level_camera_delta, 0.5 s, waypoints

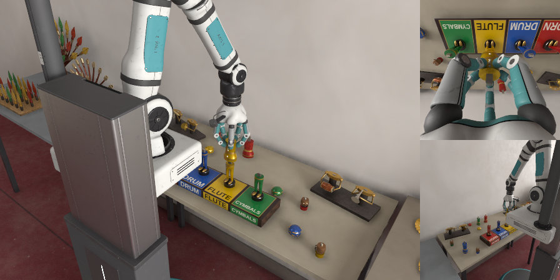R 68 682 1068, 0 100 0, 3 0 100, 30, tips 0 -23 146, 21 -7 146, 14 19 146, -13 18 146, -24 -8 146. Base. Camera 905, 0 53 85, 100 0 0

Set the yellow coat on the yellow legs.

R500503501500499500486t500512494i483507491m489484491r509485491l518507491 B501500500
